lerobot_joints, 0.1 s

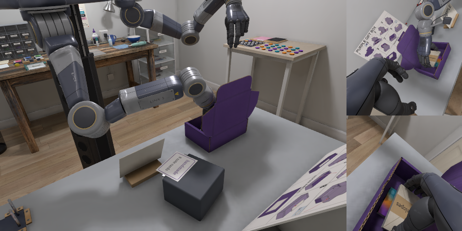R joints 26 47 -63 78 57 -65 -25, 539 -25 35, 1 2 -100, 50 86 2, 94, tips 15 -10 124, 21 99 125, 4 100 125, -12 99 122, -27 94 107. L joints 40 72 -40 79 83 -100 -36, 534 203 281, 3 -5 -100, -42 91 -6, 50, tips 15 -14 125, 23 -79 126, 6 -79 125, -10 -40 66, -22 -39 60. Torso joints 565. Base. Camera 697 -692 473, -38 78 -50, 91 41 -5
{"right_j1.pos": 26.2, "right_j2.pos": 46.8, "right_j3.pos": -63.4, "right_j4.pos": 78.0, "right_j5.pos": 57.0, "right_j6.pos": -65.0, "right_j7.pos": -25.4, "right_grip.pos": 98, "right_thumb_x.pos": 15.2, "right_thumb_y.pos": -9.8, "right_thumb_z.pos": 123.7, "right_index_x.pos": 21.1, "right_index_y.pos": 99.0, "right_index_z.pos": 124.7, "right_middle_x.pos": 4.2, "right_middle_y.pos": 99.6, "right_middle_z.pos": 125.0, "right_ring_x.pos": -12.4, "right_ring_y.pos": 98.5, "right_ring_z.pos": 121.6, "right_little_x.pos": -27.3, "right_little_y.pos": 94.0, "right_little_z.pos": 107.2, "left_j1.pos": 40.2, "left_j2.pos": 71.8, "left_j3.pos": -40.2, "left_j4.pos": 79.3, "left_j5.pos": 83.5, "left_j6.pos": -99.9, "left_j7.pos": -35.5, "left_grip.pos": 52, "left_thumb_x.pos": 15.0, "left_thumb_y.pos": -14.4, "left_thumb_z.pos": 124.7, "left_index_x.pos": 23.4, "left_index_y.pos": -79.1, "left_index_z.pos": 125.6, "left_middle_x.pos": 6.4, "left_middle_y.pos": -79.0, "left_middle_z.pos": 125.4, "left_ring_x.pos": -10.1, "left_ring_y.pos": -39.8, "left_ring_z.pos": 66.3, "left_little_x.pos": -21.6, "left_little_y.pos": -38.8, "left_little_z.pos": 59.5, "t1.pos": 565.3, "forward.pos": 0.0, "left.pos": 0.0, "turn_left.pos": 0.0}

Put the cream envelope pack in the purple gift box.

{"right_j1.pos": 26.2, "right_j2.pos": 46.1, "right_j3.pos": -63.6, "right_j4.pos": 77.4, "right_j5.pos": 56.7, "right_j6.pos": -64.2, "right_j7.pos": -26.0, "right_grip.pos": 83, "right_thumb_x.pos": 15.4, "right_thumb_y.pos": 6.4, "right_thumb_z.pos": 126.7, "right_index_x.pos": 20.8, "right_index_y.pos": 89.1, "right_index_z.pos": 126.1, "right_middle_x.pos": 4.2, "right_middle_y.pos": 94.4, "right_middle_z.pos": 125.2, "right_ring_x.pos": -12.3, "right_ring_y.pos": 96.6, "right_ring_z.pos": 122.1, "right_little_x.pos": -27.3, "right_little_y.pos": 94.1, "right_little_z.pos": 107.1, "left_j1.pos": 40.2, "left_j2.pos": 71.8, "left_j3.pos": -40.2, "left_j4.pos": 79.3, "left_j5.pos": 83.5, "left_j6.pos": -99.9, "left_j7.pos": -35.5, "left_grip.pos": 52, "left_thumb_x.pos": 15.4, "left_thumb_y.pos": -14.3, "left_thumb_z.pos": 124.9, "left_index_x.pos": 23.4, "left_index_y.pos": -79.1, "left_index_z.pos": 125.5, "left_middle_x.pos": 6.7, "left_middle_y.pos": -79.4, "left_middle_z.pos": 125.9, "left_ring_x.pos": -10.2, "left_ring_y.pos": -39.9, "left_ring_z.pos": 66.3, "left_little_x.pos": -21.3, "left_little_y.pos": -38.7, "left_little_z.pos": 59.6, "t1.pos": 565.4, "forward.pos": 0.0, "left.pos": 0.0, "turn_left.pos": 0.0}
